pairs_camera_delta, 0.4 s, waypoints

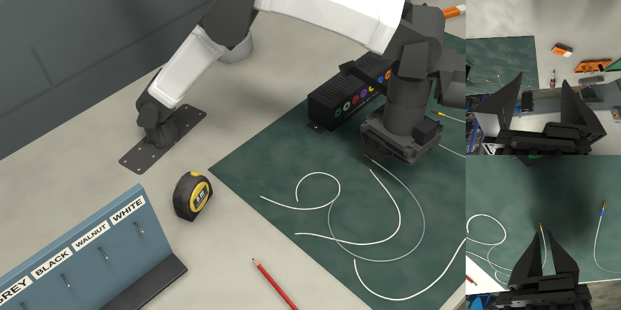R 242 -12 811, 12 67 73, 79 -51 34, 18. L 415 -393 1019, 53 79 32, 80 -59 11, 75. Camera 641, -15 -68 -72

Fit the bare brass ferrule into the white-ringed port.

R: position x=+0 y=+3 z=+2 rotation rx=+0.4 ry=-0.4 rz=+0.2
